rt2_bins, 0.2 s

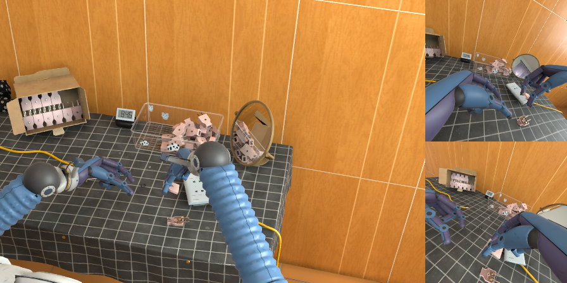R 723 -246 719, -9 47 -88, 98 19 0, 11, tips 16 21 145, 15 58 142, 6 37 68, -9 36 58. L 695 -149 718, 14 -87 -48, -98 -18 5, 19, tips 16 -16 145, 15 -67 142, 6 -34 79, -9 -32 70. Camera -521 -616 1936, 76 15 -64, 22 -97 3

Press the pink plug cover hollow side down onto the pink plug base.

0 123 122 122 100 125 132 255 128 128 128 128 128 128 128 128 128 128 128 128 123 125 124 139 129 132 211 128 128 128 128 128 128 128 128 128 128 128 128
